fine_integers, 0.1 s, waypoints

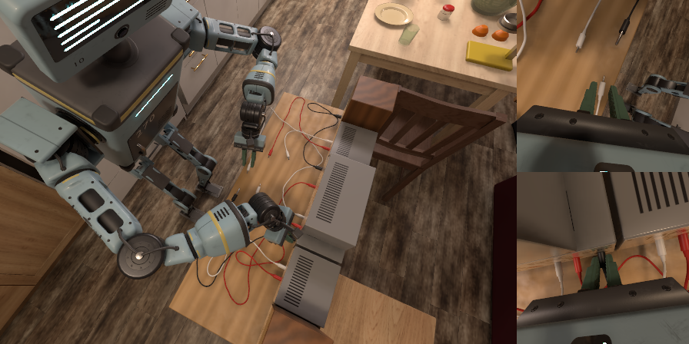R 660 -134 44, 48 0 -88, 1 -100 1, 12. L 403 63 36, 11 -49 -87, -98 -21 -1, 22. Base. Camera 641 -306 844, -21 39 -90, 90 43 -2
66017,-13401,4397,30388,239,7746,1225,40286,6333,3556,21435,-17417,5864,2224,0,0,0

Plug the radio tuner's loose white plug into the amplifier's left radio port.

65836,-13487,4397,30319,396,8090,18,40201,6514,1356,21498,-17327,5842,2224,-6,21,2
